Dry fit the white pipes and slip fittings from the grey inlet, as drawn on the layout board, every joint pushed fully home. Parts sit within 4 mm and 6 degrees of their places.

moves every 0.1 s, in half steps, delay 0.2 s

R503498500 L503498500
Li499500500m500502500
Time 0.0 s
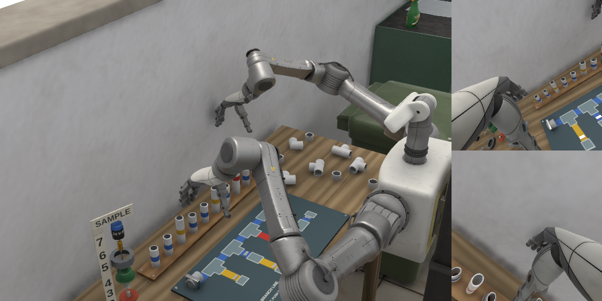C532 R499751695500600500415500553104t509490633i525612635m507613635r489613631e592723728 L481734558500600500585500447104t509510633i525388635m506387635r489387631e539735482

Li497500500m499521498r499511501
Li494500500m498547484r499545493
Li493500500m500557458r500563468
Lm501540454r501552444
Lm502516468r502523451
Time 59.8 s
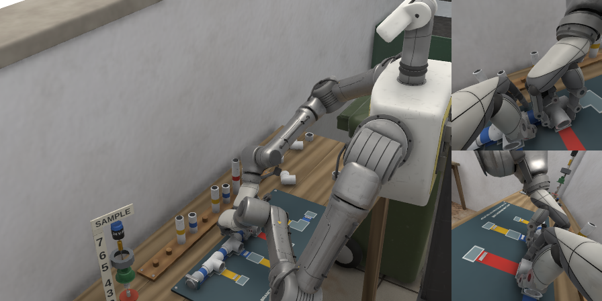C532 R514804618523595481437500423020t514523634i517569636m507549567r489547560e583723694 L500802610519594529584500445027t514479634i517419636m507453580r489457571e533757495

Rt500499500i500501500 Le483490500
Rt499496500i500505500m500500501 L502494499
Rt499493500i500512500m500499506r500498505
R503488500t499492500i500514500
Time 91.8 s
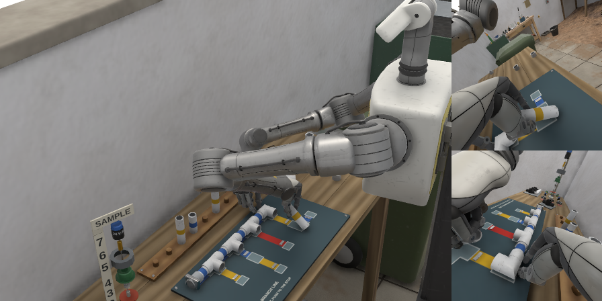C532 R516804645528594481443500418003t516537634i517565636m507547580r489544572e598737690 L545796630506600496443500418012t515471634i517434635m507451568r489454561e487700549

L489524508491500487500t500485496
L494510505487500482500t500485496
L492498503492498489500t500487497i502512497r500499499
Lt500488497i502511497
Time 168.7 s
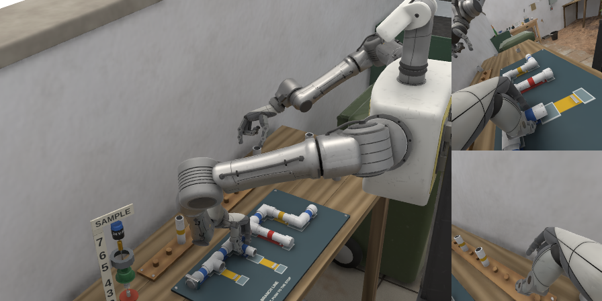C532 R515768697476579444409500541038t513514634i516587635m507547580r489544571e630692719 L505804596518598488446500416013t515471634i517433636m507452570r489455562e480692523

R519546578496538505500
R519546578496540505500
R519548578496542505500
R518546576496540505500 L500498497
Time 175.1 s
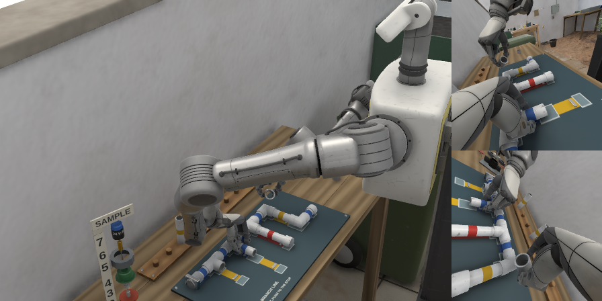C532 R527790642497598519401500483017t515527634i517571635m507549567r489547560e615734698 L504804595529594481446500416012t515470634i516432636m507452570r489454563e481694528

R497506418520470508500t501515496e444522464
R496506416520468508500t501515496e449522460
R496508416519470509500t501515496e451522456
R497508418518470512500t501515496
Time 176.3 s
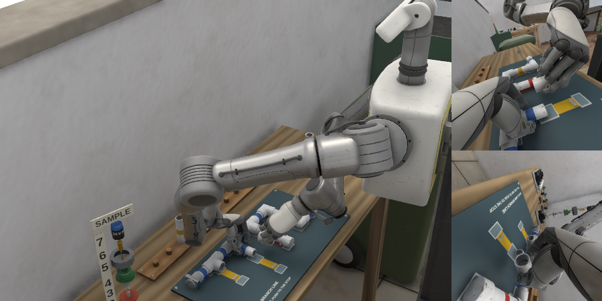C532 R522795590451576543434500424017t515527634i517572635m507549567r489547560e587747670 L504804595529594481446500416012t515471634i517432636m507452570r489454563e481694528

R490536490t501515496
R491536504500498500500t501515496
R495530506t501515497
R500516503t501515497
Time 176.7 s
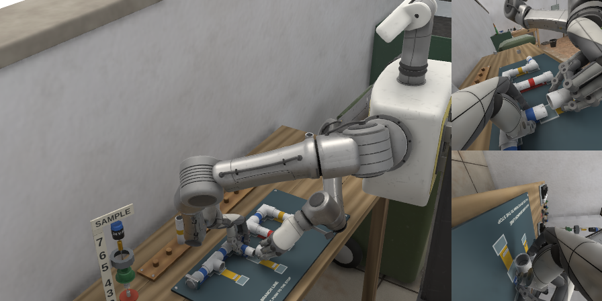C532 R519801584442571541442500418017t515527634i517572635m507549567r489547560e586749666 L504804595529594481446500416012t515471634i517432636m507452570r489454563e481694528

Rt501515496
Rt501515496
Rt501515496
Rt501515496
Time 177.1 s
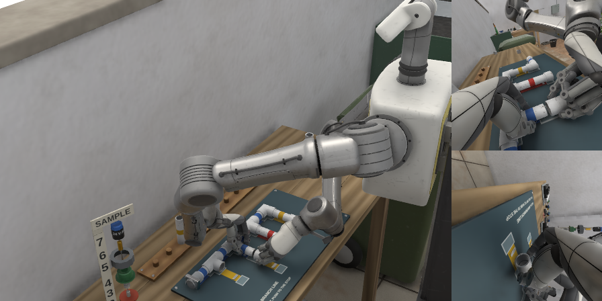C532 R519804584442571540443500418017t515527634i517572635m507549567r489547560e587750666 L504804595529594481446500416013t515471634i517432636m507452570r489454563e481694528

Rt501515496
Rt501515496
Rt501515497
R502500503t501515497
R504500505t501515497
Rt501515496
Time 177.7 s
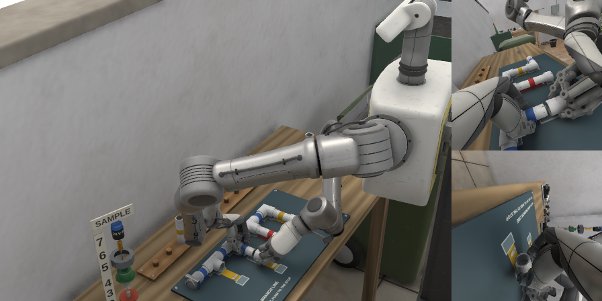C532 R519804584442571540443500418017t515527634i517571635m507549567r489547560e587749666 L504804595529594481446500416013t515471634i517432636m507452570r489454563e481694528

Rt501515496
Rt501515496
Rt501515496
Rt501515497i502485496
R497500500501500502500t501515497
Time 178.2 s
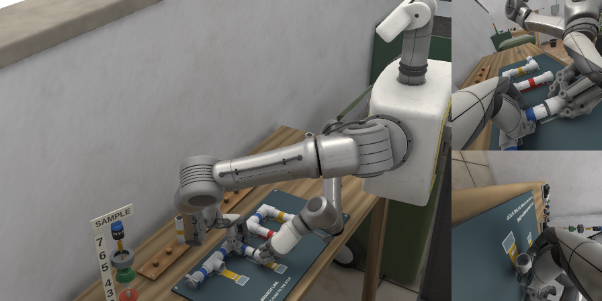C532 R519804585442571540443500418017t515527634i517572635m507549567r489547560e587749666 L504804595529594481446500416013t515471634i517432636m507452570r489454563e481694528

R492500503t501515497e487494499
R489498505t501515496i502486496
R489498508t501515496
R489500508t501515496
R490500510t501515496
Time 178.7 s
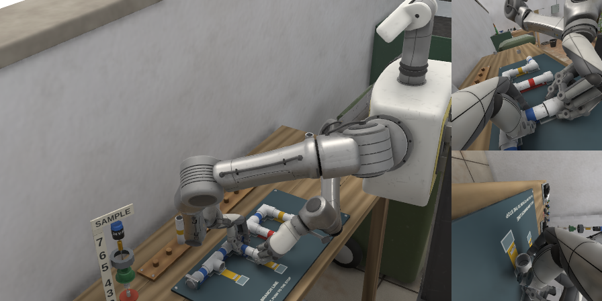C532 R517804585442570541443500418017t515527634i517571635m507549567r489547560e585748667 L504804595529594481446500416013t515471634i517432636m507452570r489454563e481694528

R491498509t501515496
R491498509t501515496
R491500509t501515497 L502498499
R495500506t501515497
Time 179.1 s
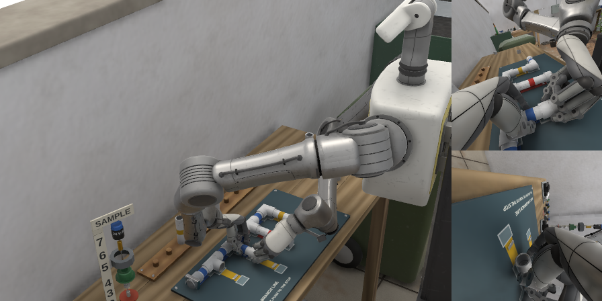C532 R515804587442570541443500418017t515527634i517572635m507549567r489547560e585748667 L504804595529594481446500416013t515471634i517432636m507452570r489454563e481694528

Rt501515497i502485496 Lt500494499i501508498
Rt501515496 Lt501492499i502510497m500500499r500500499
Rt501515496 Lt501491498i502511496r500499498
Rt501515496 Lt501490498i502513496m500500498
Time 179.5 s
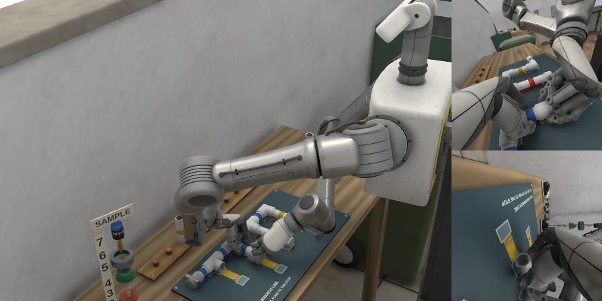C532 R513805588442570541443500418017t515527634i517572635m507549567r489547560e585747668 L504804595529594481446500416012t515470634i516432636m507452570r489454563e481694528

Rt500515497 Lt501488497i502514496
Rt500515497 Lt501487496i502515495
R501498502499502498500t500508498i501492498 L502498499501500502500t500493498i501509497
R501498502498502497500t500501500i500499500 L503496498502500503500t500499500i500501500m500500501
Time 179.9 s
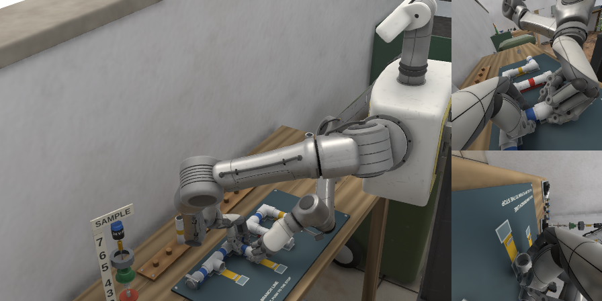C532 R513805588442570541443500418017t515528634i517572635m507549567r489547560e585747668 L504804595529594481446500416012t515470634i517433636m507452569r489454561e481694528

R501498502498500497500t500499500i500501500 L504496499504500505500t500501500i500499500
Lt500501500
Rt500499500i500501500 L503498500t500501500i500500499
R502498499 Lt500501500i500499500
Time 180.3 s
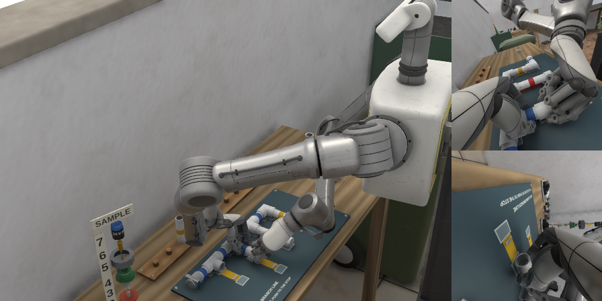C532 R513805588444572540442500418019t515526634i516573636m507549567r489547560e584747668 L504804595527595483446500416013t515471634i516431636m507452569r489454561e480694527

Rt499496500i500504500 Lt499504500i500496500
Rt499493500i500508500m500499505r500498505 Lt499507500i500491500m500501505r500502505
R503490500t499495500m500498508 L498490501t498510500i500489500m499500505r500503507
R503470500i500504500m500498508r500499507 L494474505t499509500i500490500m499500507r501502507
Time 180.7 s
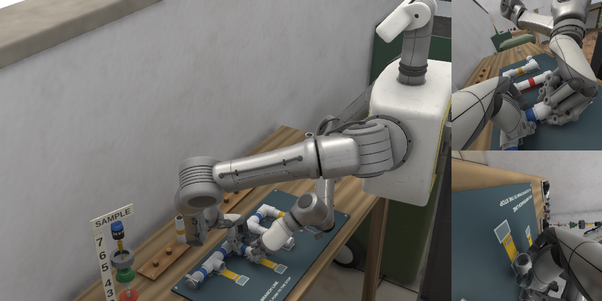C532 R513805588444572540442500418021t514525634i516575636m507549567r489547560e584747668 L504804595527595483446500416016t515473634i516429636m507452569r489454561e480694527

R502454503499498498500m499500506r500499506e483478517 L488458511t499504500m500500506r500501505
R504448509498496497500m499500505r500499505e479468530 L484446519501500502500m500501505r500500503
R508454524494490492500m500500503r500499503 L482440533506498508500r500500502
R510470545492482486500m500500502 L484436553510494517500
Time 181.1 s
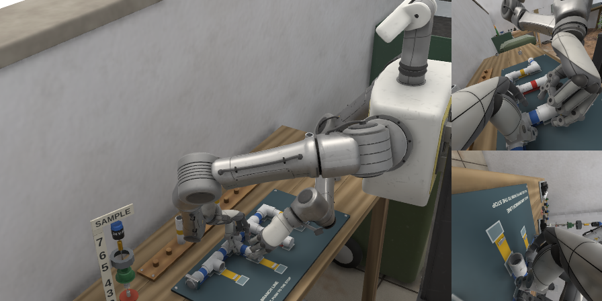C532 R513799589444573539443500418029t513520634i516582636m507547577r489544568e583745670 L502799596526595483446500416032t513483634i516417636m507453577r489456569e480690527

R512484558489476481500r500500501 L486438569512490523500r500500501
R514490564488474477500 L489438580515490528500
R515492565488472474500e494398581 L488440583517490530500
R514494567488472474500e487388571 L487444581517490530500
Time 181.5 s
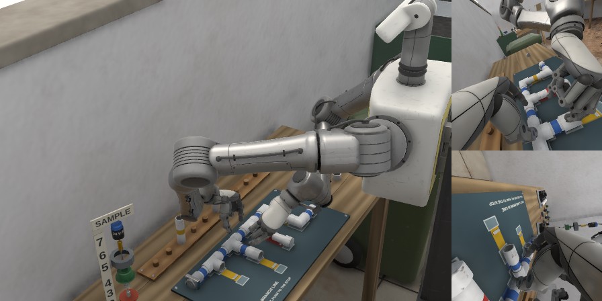C532 R515793596447580529453501412029t513519634i516582636m507547580r489543571e582733684 L498786607516598490450500413032t513483634i516416636m507453580r489456571e478679529

R512494568490474473500 L481456580517488530500
R513494569492476471500 L477472581516488533500
R514494574492482469500 L474490580515490531500
R513494579491488464500 L470506578514490529500
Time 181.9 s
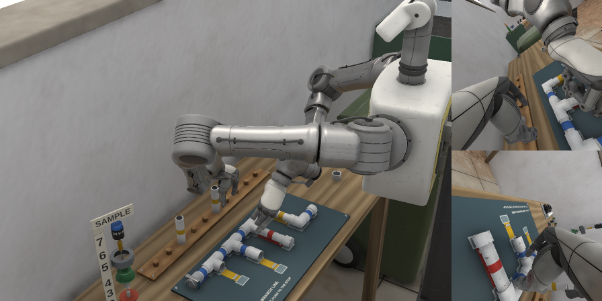C532 R518792610459590512473500404029t513519634i516582636m506547580r489544571e580711699 L493775626494600502457500410032t513483634i516416636m507453580r489456571e479669537

R513492582493494463500 L469514569513492528500
R511492583495500462500 L472516557510492525500
R511494583495506462500 L481514538507494517500
R509494580494512465500 L493506517504498509500
